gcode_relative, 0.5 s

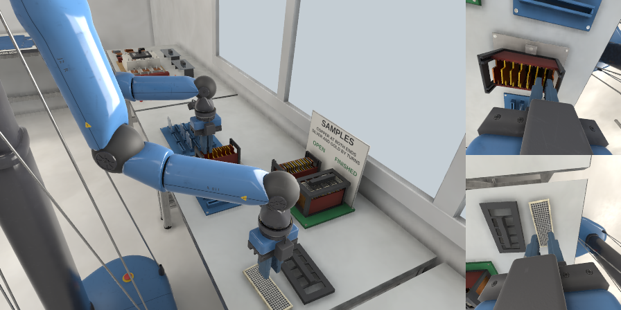R 396 -447 881, 0 0 -100, -99 -12 0, 20. L 436 62 896, 0 0 -100, -100 -1 0, 9. Base. Camera 122 -825 1478, 36 76 -54, 91 -41 2

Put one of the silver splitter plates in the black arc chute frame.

T2 G91 G1 X28.9 Y74.5 Z16.7 A0.0 B0.0 C0.0 S9.5
